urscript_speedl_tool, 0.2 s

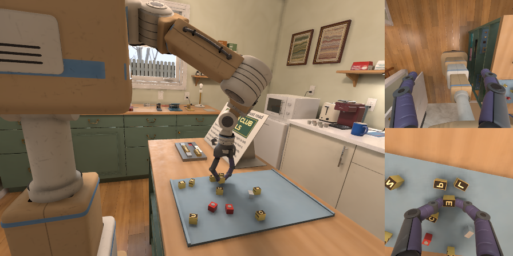R 138 376 625, 0 100 0, 91 0 41, 18, tips 0 -17 145, 0 17 146. L -571 15 807, 0 100 0, 96 0 28, 126, tips 0 75 146, 0 -74 147. Base. Camera 416, 2 27 96, 100 -6 0

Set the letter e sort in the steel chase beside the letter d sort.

speedl(in_tool([0.039, 0.004, -0.114, 0.00, 0.00, -0.22]), a=5) # right
rq_move(249) # right
set_thumb([0.000, -0.005, 0.005]) # right
set_index([0.000, 0.001, 0.006]) # right
speedl(in_tool([0.000, 0.000, 0.000, 0.00, 0.00, 0.00]), a=5) # left
rq_move(0) # left
set_thumb([0.000, 0.000, 0.000]) # left
set_index([0.000, 0.000, 0.000]) # left
set_base([0.000, 0.000, 0.00])
